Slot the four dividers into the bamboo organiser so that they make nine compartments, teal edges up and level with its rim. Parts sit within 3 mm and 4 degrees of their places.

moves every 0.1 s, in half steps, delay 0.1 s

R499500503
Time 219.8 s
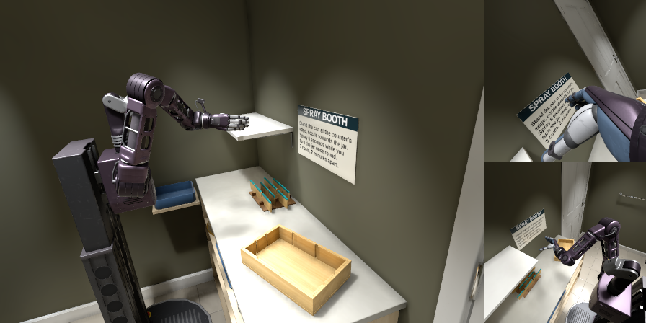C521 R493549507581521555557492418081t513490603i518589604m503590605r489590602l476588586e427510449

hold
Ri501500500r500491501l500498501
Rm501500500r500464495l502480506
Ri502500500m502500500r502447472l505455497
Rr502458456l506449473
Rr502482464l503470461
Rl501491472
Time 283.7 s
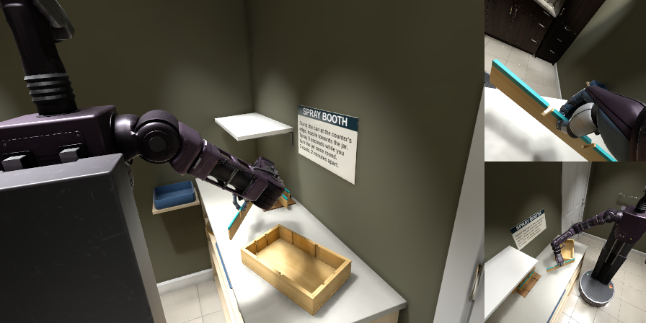C521 R488632475500600499405500531002t512533604i520547605m505547605r492536547l482535543e510578406

R497556499e491504513
R498566501e483510518
R498562501e476516518
R497550499e473516515
R497534497e478512511
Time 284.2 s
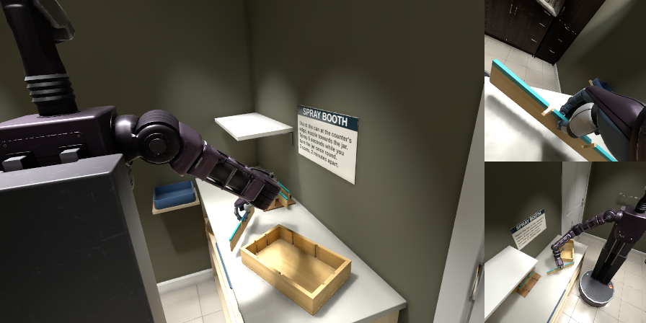C521 R488645475497600500405497531002t512533604i520547605m505547605r492536547l482535543e506580409

R499522498e486506509
R499514498
R498508501t501510496i500495498m499495497
Rt500503499i500498499m500498499
R497500499t500499500i500501500m500501500
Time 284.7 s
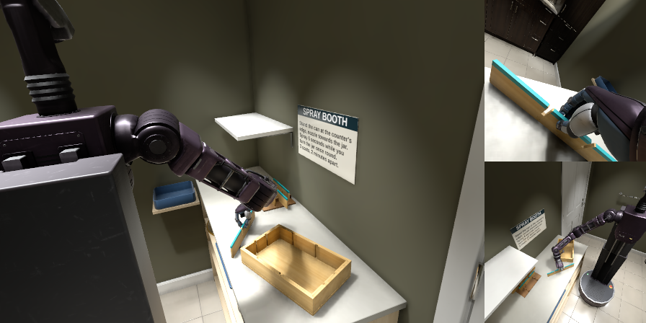C521 R488652475497600500405497531002t512533604i520547605m505547605r492536547l482535543e503582411

Rt500497500i500503500m500503500
Rt500496500i500505500m500505500
Rt500494500i500506500m500506500r500499503l500499503
Ri500504500m500504500
Rr500498506l501498505
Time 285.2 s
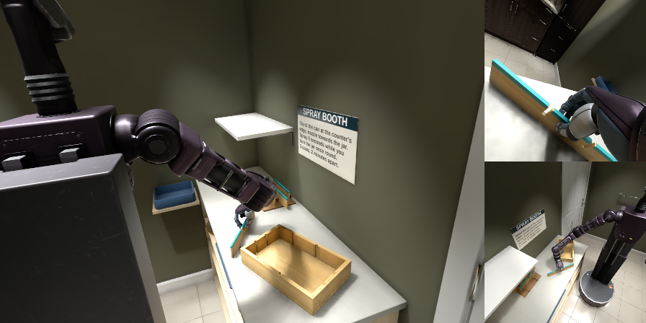C521 R488652475497600500405497531012t512528604i520552605m505552605r492536547l482535543e503582411

Rr500500504l500500503
Rl500500503
Rr500500502
hold
hold
R499478498r500499502l501499501
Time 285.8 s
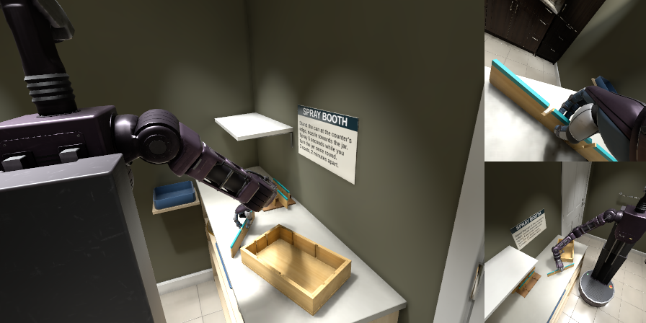C521 R488652475497600500405497531017t512525604i520554605m505554605r492534554l482534549e503582411

R499456498
R502446499500506500500
R502448499498514501500
R509464501496530501500
R516484505495544504500
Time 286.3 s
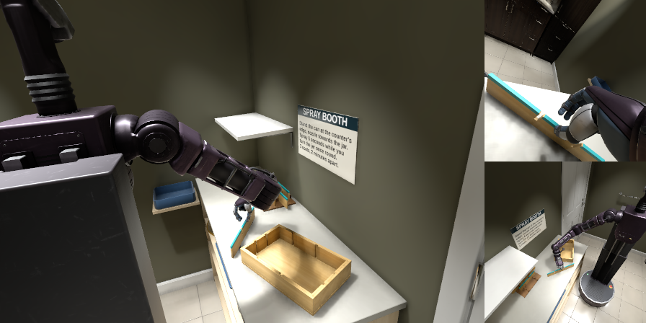C521 R489642475497600500406497535017t512525604i520554605m505554605r492533556l482533550e508579407

R521496508493556504500
R526498509493560504500
R527498506494560506500
R527498506494560506500
R528498508496560508500
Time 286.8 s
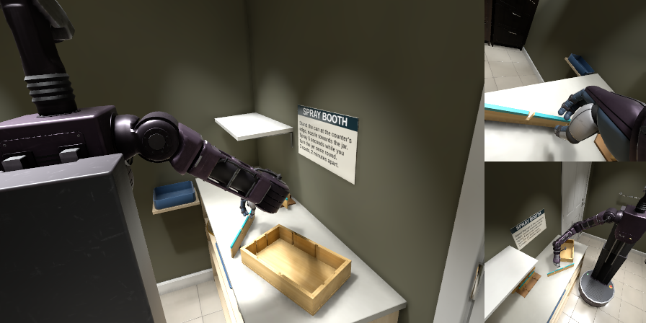C521 R494640477492600496433498574017t512525604i520554605m505554605r492533556l482533550e512578400

R528498508496560508500
R527498506496560508500
R525498507498560507500
R527500506499560509500
R527500506499560509500
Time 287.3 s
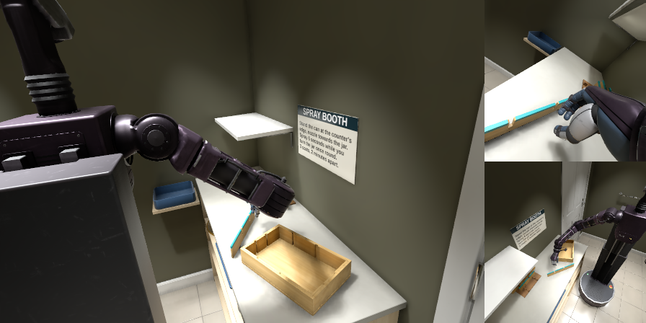C521 R502640479484599499480498598017t512525604i520554605m505554605r492533556l482533550e514578394

R527500506500562508500
R525500507500562508500
R525500507501560510500
R525500507503560510500
R525502507504560507500
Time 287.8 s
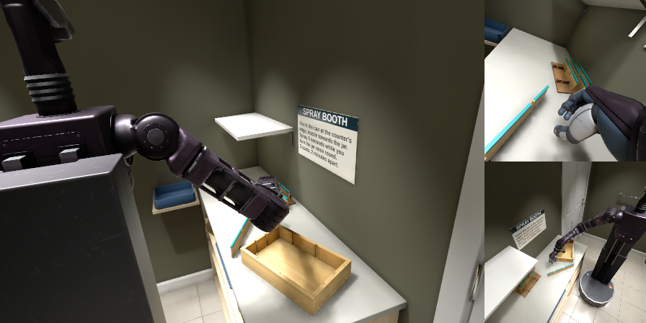C521 R509640481478597509534499594017t512525604i520554605m505554605r492533556l482533550e509585389

R527502506504562505500
R527502506504562505500
R525502505506560506500
R523502506508560506500
R523502506508560504500
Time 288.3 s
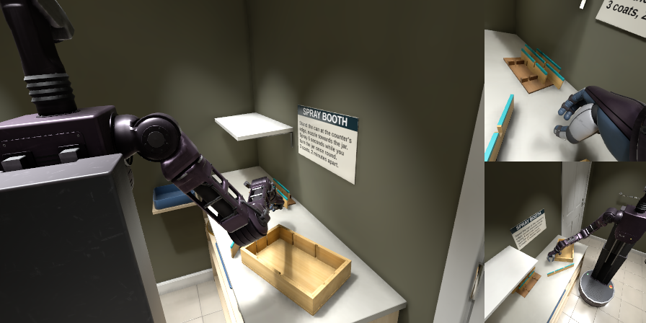C521 R517640484480595525577499564017t512525604i520554605m505554605r492533556l482533550e495595390

R523502507507560502500
R523504507507560502500
R521504508507562502500
R521504508509560501500
R519502509508560500500e467492556
